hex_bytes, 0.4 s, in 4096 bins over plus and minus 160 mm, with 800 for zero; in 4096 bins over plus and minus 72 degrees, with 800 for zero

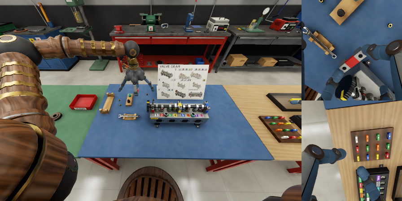R 863 432 240, 0 100 0, 79 0 61, 39, tips 0 -29 179, 145 0 158, 0 29 178, -140 0 163. L -101 496 543, 0 100 1, -4 -1 100, 60, tips 0 41 179, 127 0 173, 0 -39 179, -116 0 177. Base. Head 10 48. Camera 690, 0 75 66, 100 0 0

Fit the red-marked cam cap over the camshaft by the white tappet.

800800800800800800CD38008008008008008008008008008008008004774506A67FF8057D9C55800800800800800800800800800800800800800800800800800
